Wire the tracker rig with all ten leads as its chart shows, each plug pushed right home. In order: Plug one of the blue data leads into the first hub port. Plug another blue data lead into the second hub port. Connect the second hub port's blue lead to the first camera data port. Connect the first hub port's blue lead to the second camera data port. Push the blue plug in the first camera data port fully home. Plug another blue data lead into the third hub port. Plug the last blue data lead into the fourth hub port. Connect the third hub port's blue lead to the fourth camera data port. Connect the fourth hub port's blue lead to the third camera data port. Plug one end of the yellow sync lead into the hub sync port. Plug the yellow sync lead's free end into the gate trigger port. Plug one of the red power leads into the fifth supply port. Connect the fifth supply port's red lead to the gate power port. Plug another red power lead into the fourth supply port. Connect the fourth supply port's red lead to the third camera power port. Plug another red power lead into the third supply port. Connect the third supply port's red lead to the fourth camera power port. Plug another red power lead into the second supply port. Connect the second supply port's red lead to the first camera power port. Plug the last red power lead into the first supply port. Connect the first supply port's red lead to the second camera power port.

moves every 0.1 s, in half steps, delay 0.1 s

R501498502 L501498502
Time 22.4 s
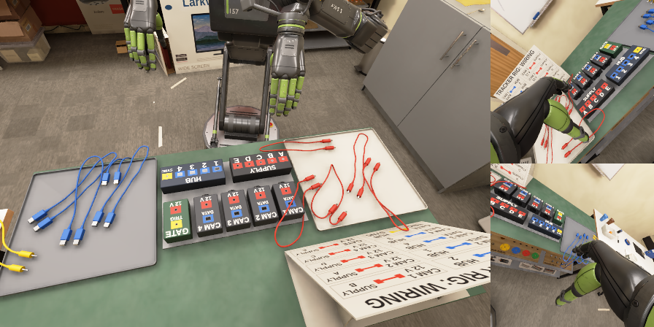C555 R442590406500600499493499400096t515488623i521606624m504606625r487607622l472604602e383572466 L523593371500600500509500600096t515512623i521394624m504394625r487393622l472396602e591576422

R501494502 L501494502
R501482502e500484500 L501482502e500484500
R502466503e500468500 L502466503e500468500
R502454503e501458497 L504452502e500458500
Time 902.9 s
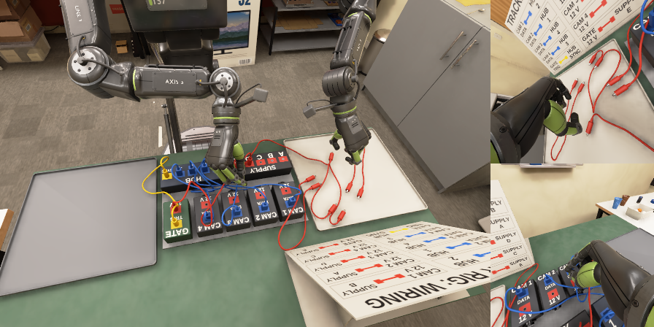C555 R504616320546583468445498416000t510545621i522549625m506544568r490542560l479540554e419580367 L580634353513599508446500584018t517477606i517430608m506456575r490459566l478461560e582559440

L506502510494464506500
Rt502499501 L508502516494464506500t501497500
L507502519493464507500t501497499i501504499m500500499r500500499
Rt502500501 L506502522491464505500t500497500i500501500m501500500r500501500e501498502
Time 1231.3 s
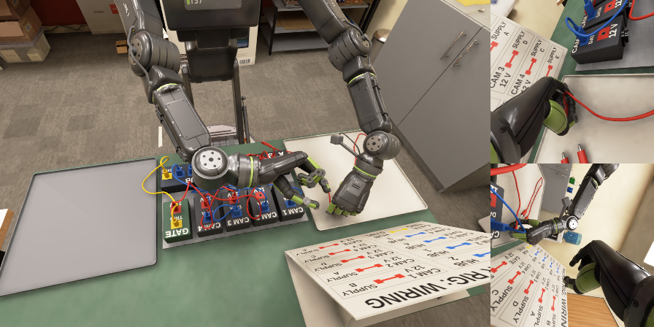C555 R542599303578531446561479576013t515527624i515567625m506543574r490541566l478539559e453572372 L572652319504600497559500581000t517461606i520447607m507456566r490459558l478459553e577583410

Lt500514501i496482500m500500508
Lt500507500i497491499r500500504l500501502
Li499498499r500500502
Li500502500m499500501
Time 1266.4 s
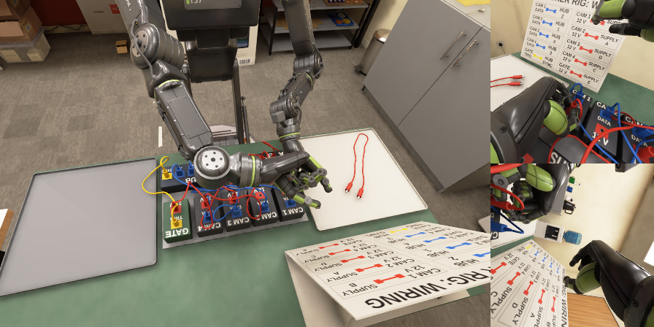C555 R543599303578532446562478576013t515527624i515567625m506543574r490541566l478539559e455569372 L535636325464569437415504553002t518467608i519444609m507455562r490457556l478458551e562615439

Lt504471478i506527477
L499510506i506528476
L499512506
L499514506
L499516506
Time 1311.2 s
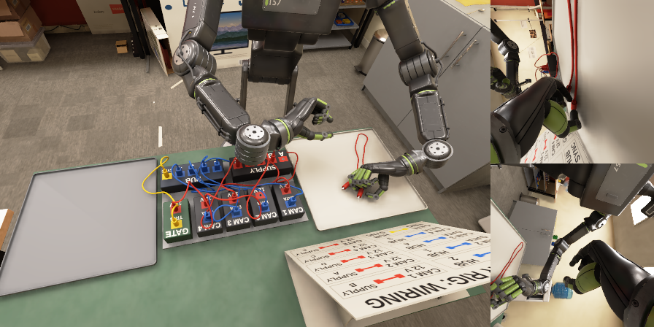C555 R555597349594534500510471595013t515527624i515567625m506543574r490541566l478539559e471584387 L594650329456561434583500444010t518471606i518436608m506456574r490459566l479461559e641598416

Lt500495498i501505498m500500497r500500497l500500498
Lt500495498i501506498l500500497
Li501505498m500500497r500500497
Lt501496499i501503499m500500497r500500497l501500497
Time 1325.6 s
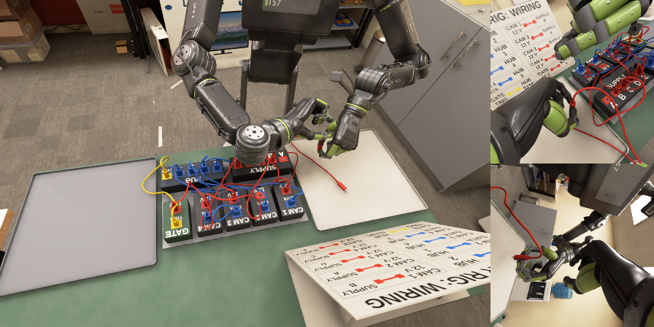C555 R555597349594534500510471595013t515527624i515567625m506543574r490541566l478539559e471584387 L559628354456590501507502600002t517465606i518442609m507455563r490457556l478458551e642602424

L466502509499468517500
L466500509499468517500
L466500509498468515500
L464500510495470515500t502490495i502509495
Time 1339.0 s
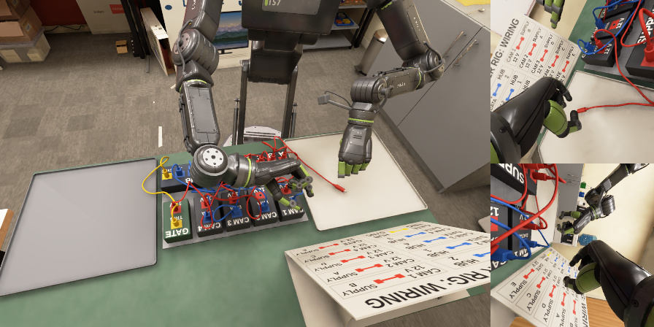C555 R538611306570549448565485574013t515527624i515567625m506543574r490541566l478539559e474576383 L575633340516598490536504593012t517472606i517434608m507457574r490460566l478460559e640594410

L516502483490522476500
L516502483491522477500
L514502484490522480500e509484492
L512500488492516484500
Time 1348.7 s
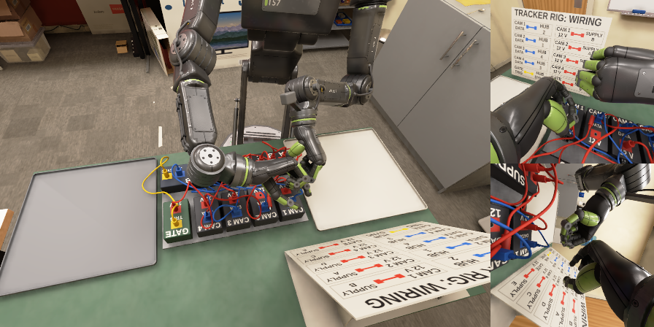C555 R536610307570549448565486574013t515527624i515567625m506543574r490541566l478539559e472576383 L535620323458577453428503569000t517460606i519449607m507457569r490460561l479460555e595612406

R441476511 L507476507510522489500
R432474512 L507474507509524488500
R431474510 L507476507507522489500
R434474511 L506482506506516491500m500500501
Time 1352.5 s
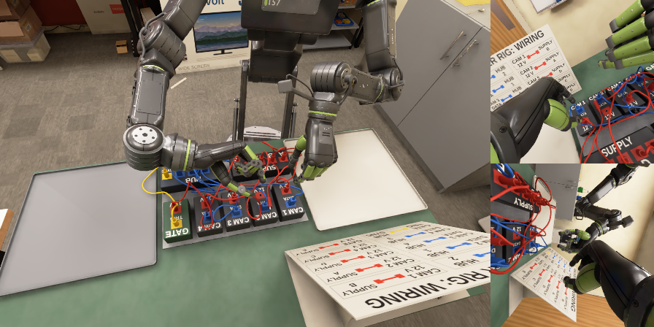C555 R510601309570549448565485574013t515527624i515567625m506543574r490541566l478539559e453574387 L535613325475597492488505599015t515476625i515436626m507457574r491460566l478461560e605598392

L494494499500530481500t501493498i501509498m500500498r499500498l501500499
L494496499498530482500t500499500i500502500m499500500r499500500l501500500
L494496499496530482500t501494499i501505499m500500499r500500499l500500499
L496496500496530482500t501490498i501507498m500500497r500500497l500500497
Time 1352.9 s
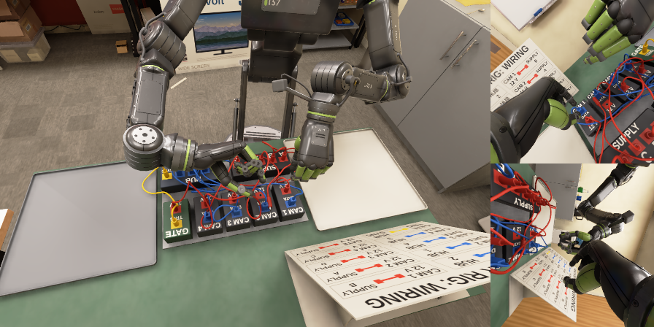C555 R510601309570549448565485574013t515527624i515567625m506543574r490541566l478539559e453574387 L534613324489599496512505599006t515470624i516441625m506457573r490460566l479461559e605594388

L494496501496532482500t500498500i500497500m500500501r500500501l500500501
L493496500494532483500i499494501r500500501l500500501
L493498500493530481500
L492502503491530482500
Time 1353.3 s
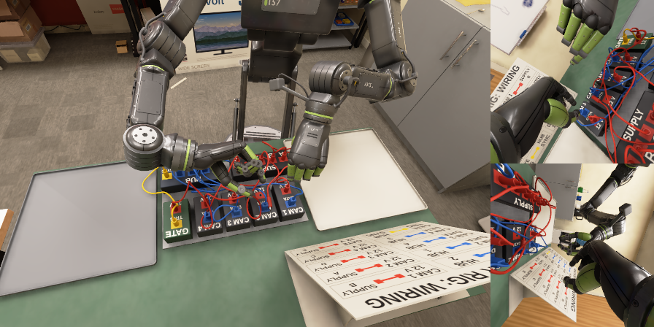C555 R510601309570549448565485574013t515527624i515567625m506543574r490541566l478539559e453574387 L533612324504600492538505592004t515467624i516439625m506457574r490460566l478461559e605589384

L491502501491530485500
L491504501491530485500
L492504503491530485500
L492504503489530486500e507486493
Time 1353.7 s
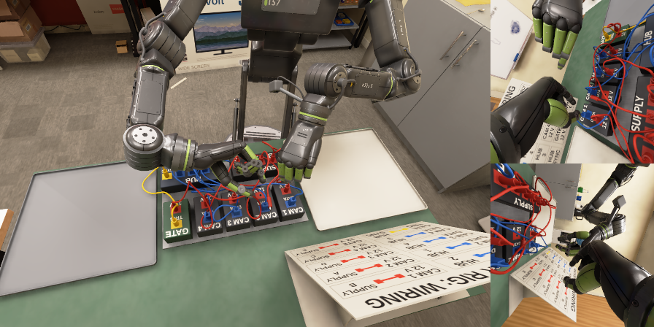C555 R510601309570549448565485574013t515527624i515567625m506543574r490541566l478539559e453574387 L531614323513598484557506582005t515468624i516439625m506457574r490460566l478461559e606587383

L492504503487532487500
L492504503485532488500
L494504501485530488500
L494504501485530488500
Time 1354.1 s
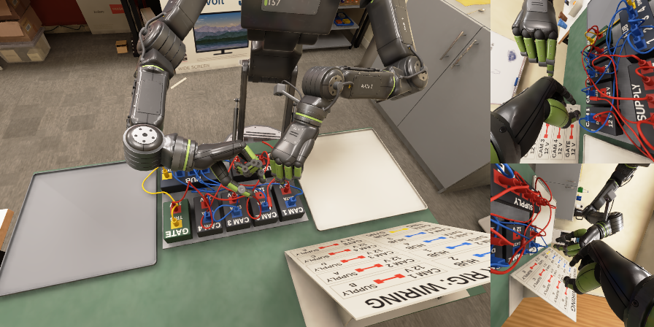C555 R510601309570549448565485574013t515527624i515567625m506543574r490541566l478539559e453574387 L529615323518594471575506566005t515468624i516439625m506457574r490460566l478461559e608585383

L492506503484530489500
L492510503482530490500
L492514503483530492500
L490520504484530493500
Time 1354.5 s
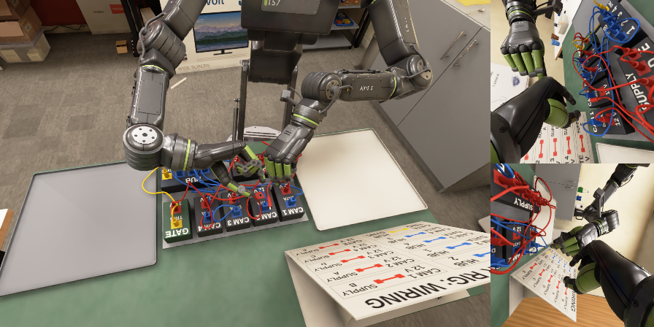C555 R510601309570549448565485574013t515527624i515567625m506543574r490541566l478539559e453574387 L527617322517587453590506543005t515468624i516439625m506457574r490460566l478461559e611585383

L490526504484530493500
L494522501485524495500
L497514502489516497500
L497506502
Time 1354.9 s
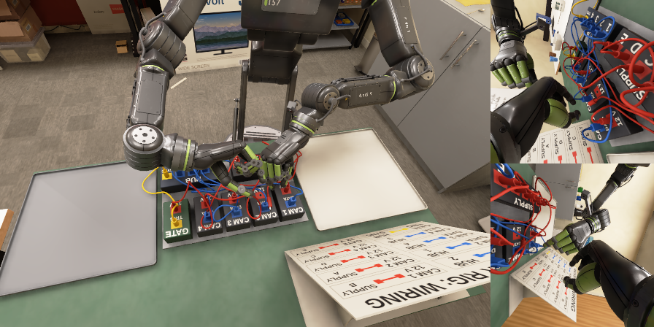C555 R510601309570549448565485574013t515527624i515567625m506543574r490541566l478539559e453574387 L525621322511581443596506527005t515468624i516439625m506457574r490460566l478461559e613586384

hold
L499496503500502500500
hold
hold
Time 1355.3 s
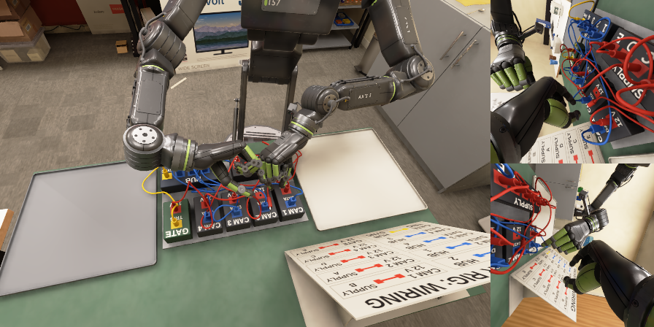C555 R510601309570549448565485574013t515527624i515567625m506543574r490541566l478539559e453574387 L525622322510581442597506525005t515468624i516439625m506457574r490460566l478461559e613586385

L498506501502498499500
L496516500501498497500
L491526501501498494500
L489534502502496492500
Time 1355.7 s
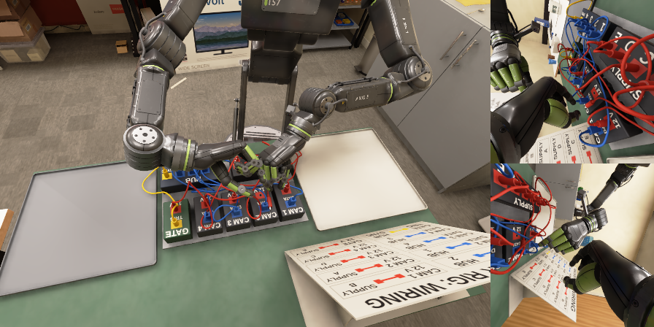C555 R510601309570549448565485574013t515527624i515567625m506543574r490541566l478539559e453574387 L524626321513581443597503526005t515468624i516439625m506457574r490460566l478461559e611587384

L489536502
L492532503
L496526500
L497522502500500500500
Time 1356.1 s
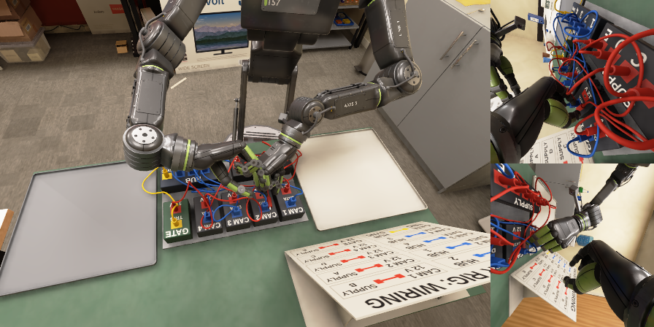C555 R510601309570549448565485574013t515527624i515567625m506543574r490541566l478539559e453574387 L522633321515581443596501527005t515468624i516439625m506457574r490460566l478461559e607590385

L499520503
L501516502
L501510502
L501504502
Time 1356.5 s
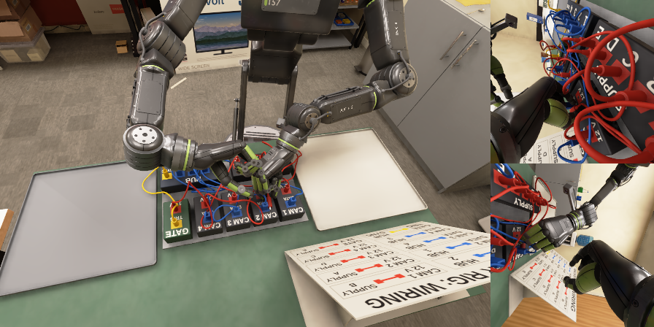C555 R510601309570549448565485574013t515527624i515567625m506543574r490541566l478539559e453574387 L521637321516581443596500527005t515468624i516439625m506457574r490460566l478461559e606591386

L501502502
Li500499501
hold
hold
Lr500500501
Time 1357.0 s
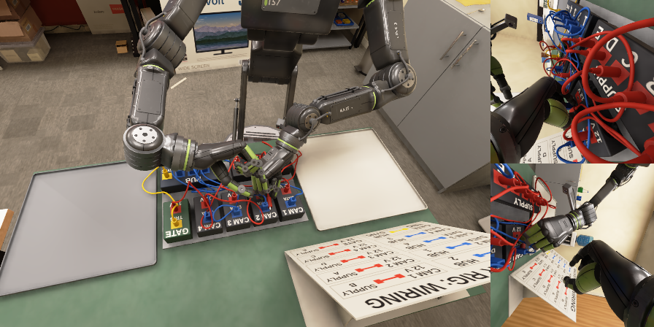C555 R510601309570549448565485574013t515527624i515567625m506543574r490541566l478539559e454574387 L521637321515581443596501527005t515468624i516440625m506457574r490460566l478461559e606591386

Li500497500
Lt500499500i500501500
Lt500496500i500504500
Li500503500
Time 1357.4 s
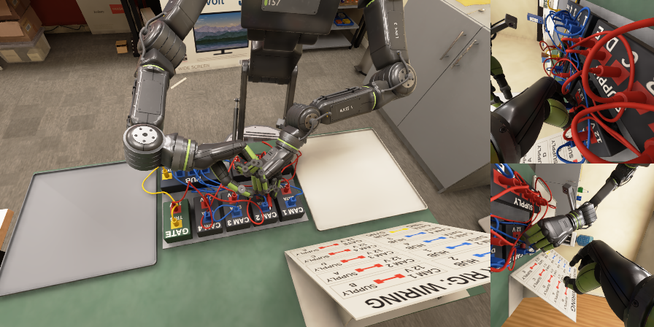C555 R510601309570549448565485574013t515527624i515567625m506543574r490541566l478539559e454574387 L521637321515581443596501527004t515467624i516440625m506457574r490460567l478461559e606592386

Lt500496500i501505500
Lt500501500i501506500
Lt500499500i500502500r500500499
Lt500492498i501508497m500500499
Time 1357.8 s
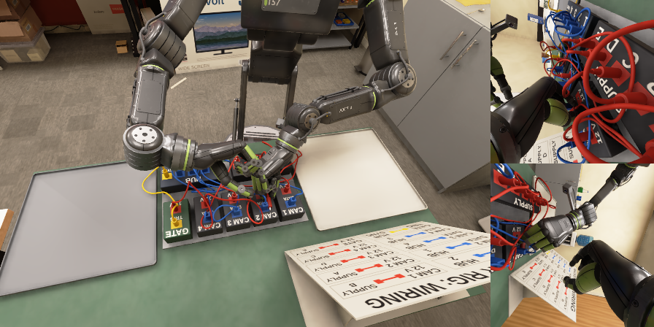C555 R510601309570549448565485574013t515527624i515567625m506543574r490541566l478539559e454574387 L521637321515581443596501527002t515466625i516442626m506457574r490460567l478461559e606591386

Lt501486496i502512495m500500497r500500497l501500497
L506502501t501485495i502515494r500500497
Lt502489496i502511496m500500497r500500497
Lt501494498i501507498m500500497r500500497l500500498
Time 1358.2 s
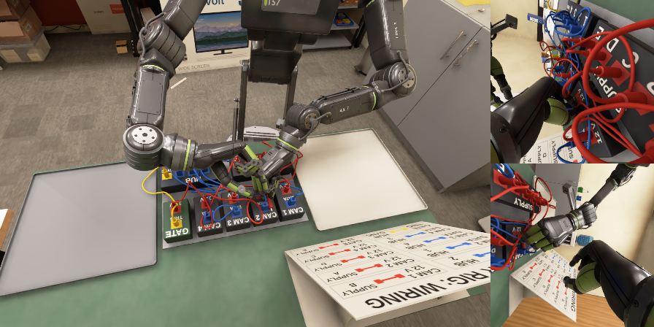C555 R510601309570549448565485574013t515527624i515567625m506543574r490541566l478539559e454574387 L521637321515581443596501527000t515461623i516445625m506457571r490460563l479461557e606591386

Lt501495499i501506498m500500497r500500497l500500498
Lm500500497l500499498
hold
Lr500498499
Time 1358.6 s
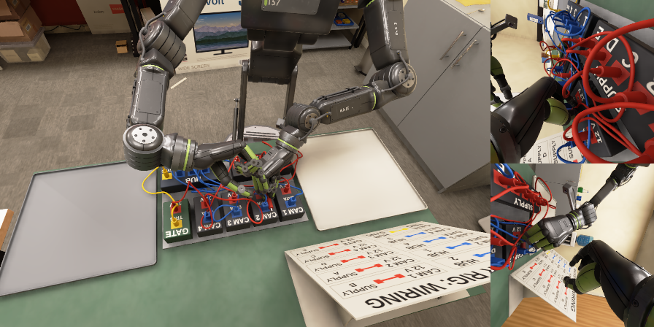C555 R510601309570549448565485574013t515527624i515567625m506543574r490541566l478539559e454574387 L521637321515581443596501527000t514462624i516445625m506456568r490460561l479460554e606591386

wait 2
L503500501
L503496501
L504490502
L504484502
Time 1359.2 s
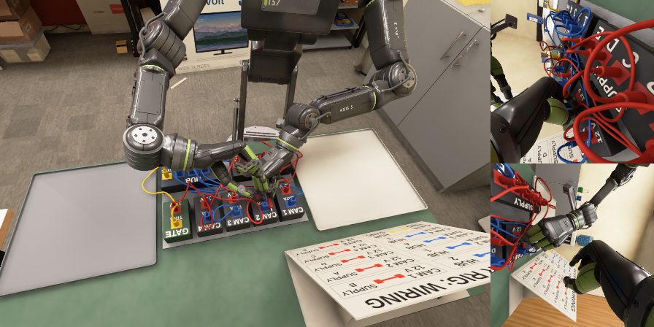C555 R510601309570549448565485574013t515527624i515567625m506543574r490541566l478539559e454574387 L521636321516581443596500527000t515462624i516446625m506456568r490458560l479460554e606591386

L504476502m500500499
L506470501t500499500i500501500r499500499l500500499
L508466502t500497499i500502499m500499498e509480488
L509462504t500498501i500500501m500500507r500501506l500501506
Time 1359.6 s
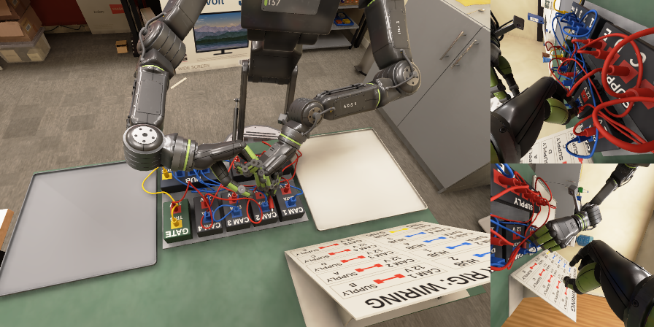C555 R510601309570549448565485574013t515527624i515567625m506543574r490541566l478539559e453574387 L522631321516581443596500527000t515460624i517448624m506456567r490458559l478460554e608588385

L509460504i500501501
L509460504r500501506
L508468502t501494500i501504500
L507478503t500496499i500502499
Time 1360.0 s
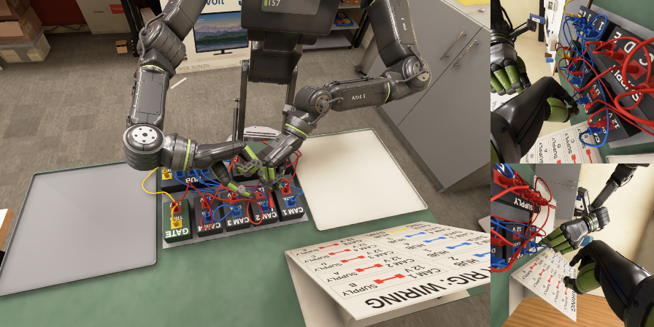C555 R510601309570549448565485574013t515527624i515567625m506543574r490541566l478539559e453574387 L524623322516581443596501527000t514459625i516447626m506456574r490460566l478461560e610586383

Lt501494498i501506498m500500499r500500498l501500498
L501496502t501496498i500504499m500500498
L501498502t501497499i500501500m500500499r500500499
Ll500500501
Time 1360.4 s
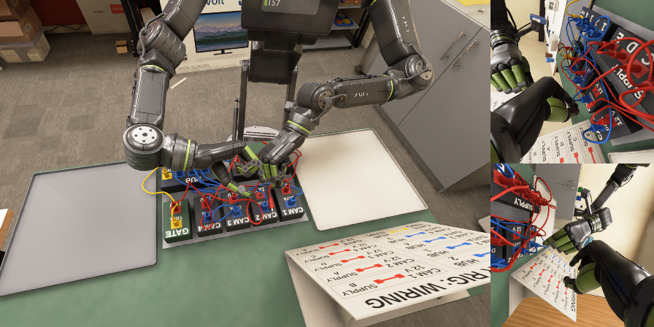C555 R510601309570549448565485574013t515527624i515567625m506543574r490541566l478539559e453574387 L524622322516581443596500527000t514460625i517449625m506456573r490460564l479461558e611584383

Lt501493498i501505499l500500501
Lm500500499r500500499l500500499
Lt501494498i501505498m500500498
Lt501494498r500499498l500500498
Lt501494498m500500498r500499498l500500498
L501498502498502501500t501495498i501504499
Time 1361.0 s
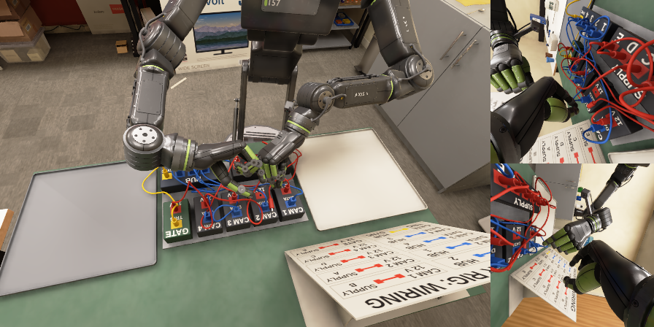C555 R510601309570549448565485574013t515527624i515567625m506543574r490541566l478539559e453574387 L524622322516581443596500527000t514459625i517448626m506456571r490460563l479461557e611584383

L501502502497506502500t501500499i500499500m500501500r500500501l501500500
L504506502495512503500t500508499i499492500m500500503r500500502l500500502
L504512500494520506500t500512500i498488500m500500504l500501503
L505516497493524507500r500500502l500500502
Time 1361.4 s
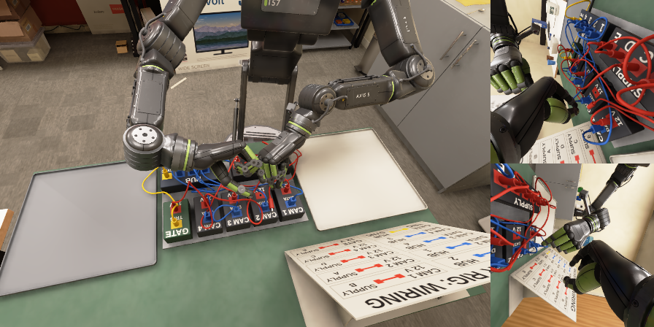C555 R510601309570549448565485574013t515527624i515567625m506543574r490541566l478539559e453574387 L524623322510580440598503520000t515462624i517444626m506457572r490459564l479461557e614585384

L505520497491524508500r500500502l500500502
L503522498494520509500
L501526497496512505500t501500500r500501501
L497526495498506501500
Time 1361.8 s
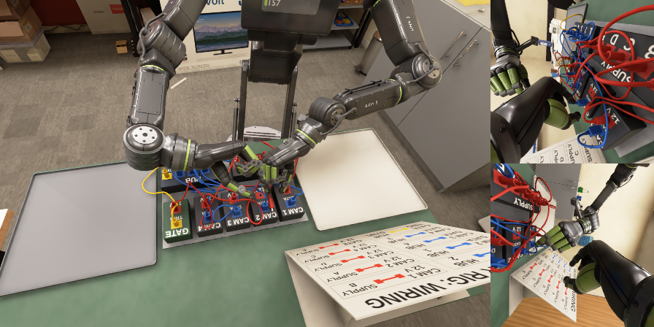C555 R510601309570549448565485574013t515527624i515567625m506543574r490541566l478539559e453574387 L524627321497577436600508505009t514471624i515436626m506456574r490459566l478461560e617585385

L495526496500504500500
L495522496
L498520497
L501520497
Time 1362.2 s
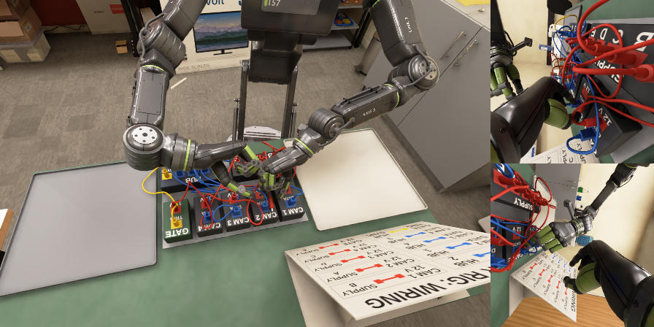C555 R510601309570549448565485574013t515527624i515567625m506543574r490541566l478539559e453574387 L523633319494576435600509502009t515470624i515436626m506456574r490460566l478461560e616586385

L502520499i500500499
L503518501t501499500i500501499
L503514501i500501500
L506512501
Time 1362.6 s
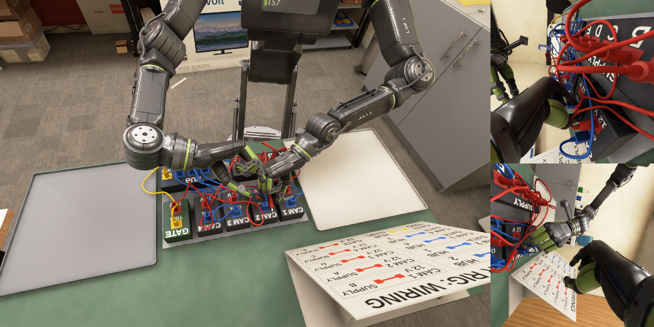C555 R510601309570549448565485574013t515527624i515567625m506543574r490541566l478539559e454574387 L523636318495576435600509502008t514470624i515437625m506456574r490460566l478461560e614587386

L506510501
hold
hold
hold
